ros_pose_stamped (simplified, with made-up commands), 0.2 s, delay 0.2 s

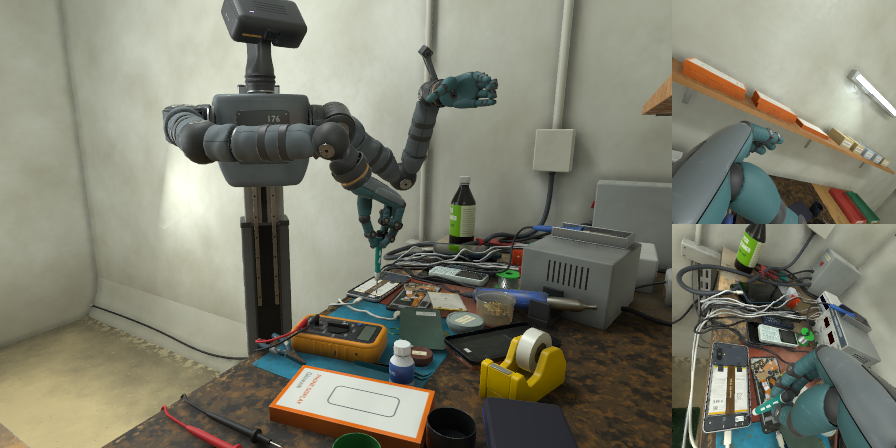R 396 198 128, -7 2 -100, -23 97 3, 2, tips 14 37 124, 24 56 126, 6 53 125, -10 42 57, -22 41 52. L 322 388 411, 79 -56 -24, -61 -76 -23, 96, tips 15 12 123, 21 -106 124, 4 -106 125, -13 -107 122, -28 -104 102. Camera 1174 -46 342, -96 20 -22, 20 98 -1
right_pose: {position: {x: 0.3956, y: 0.1982, z: 0.1285}, orientation: {x: 0.117, y: -0.992, z: -0.012, w: 0.033}}
right_gripper: {position: 0.0021}
right_thumb: {thumb_x: 0.0140, thumb_y: 0.0374, thumb_z: 0.1244}
right_index: {index_x: 0.0240, index_y: 0.0558, index_z: 0.1259}
right_middle: {middle_x: 0.0057, middle_y: 0.0532, middle_z: 0.1249}
right_ring: {ring_x: -0.0100, ring_y: 0.0422, ring_z: 0.0573}
right_little: {little_x: -0.0215, little_y: 0.0414, little_z: 0.0520}
left_pose: {position: {x: 0.3217, y: 0.3876, z: 0.4114}, orientation: {x: 0.717, y: -0.328, z: 0.604, w: 0.117}}
left_gripper: {position: 0.0960}
left_thumb: {thumb_x: 0.0150, thumb_y: 0.0120, thumb_z: 0.1231}
left_index: {index_x: 0.0211, index_y: -0.1056, index_z: 0.1242}
left_middle: {middle_x: 0.0040, middle_y: -0.1062, middle_z: 0.1253}
left_ring: {ring_x: -0.0126, ring_y: -0.1069, ring_z: 0.1215}
left_little: {little_x: -0.0281, little_y: -0.1044, little_z: 0.1022}

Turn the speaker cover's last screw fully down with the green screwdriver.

right_pose: {position: {x: 0.3974, y: 0.1976, z: 0.1238}, orientation: {x: 0.117, y: -0.992, z: -0.012, w: 0.033}}
right_gripper: {position: 0.0000}
right_thumb: {thumb_x: 0.0141, thumb_y: 0.0426, thumb_z: 0.1230}
right_index: {index_x: 0.0229, index_y: 0.0521, index_z: 0.1247}
right_middle: {middle_x: 0.0057, middle_y: 0.0502, middle_z: 0.1237}
right_ring: {ring_x: -0.0101, ring_y: 0.0420, ring_z: 0.0573}
right_little: {little_x: -0.0211, little_y: 0.0414, little_z: 0.0523}
left_pose: {position: {x: 0.3219, y: 0.3875, z: 0.4114}, orientation: {x: 0.717, y: -0.328, z: 0.604, w: 0.117}}
